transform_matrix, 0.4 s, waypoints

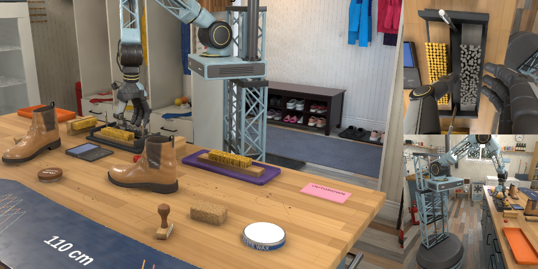R 529 418 67, 5 -9 -99, -78 -62 1, 53, tips 0 -39 176, 30 37 178, 0 37 178, -30 36 178. Base. Camera 648 2029 530, -23 -92 -31, -97 25 -1
matrix: 0.620 -0.783 0.051 0.529 -0.779 -0.622 -0.087 0.418 0.100 0.014 -0.995 0.067; gripper: 0.053; thumb: 0.000 -0.039 0.176; index: 0.030 0.037 0.178; middle: 0.000 0.037 0.178; ring: -0.030 0.036 0.178
base: 0.000 0.000 0.000

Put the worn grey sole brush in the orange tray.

matrix: 0.620 -0.783 0.052 0.529 -0.778 -0.622 -0.086 0.419 0.099 0.012 -0.995 0.056; gripper: 0.051; thumb: 0.000 -0.038 0.176; index: 0.030 0.036 0.178; middle: 0.000 0.036 0.178
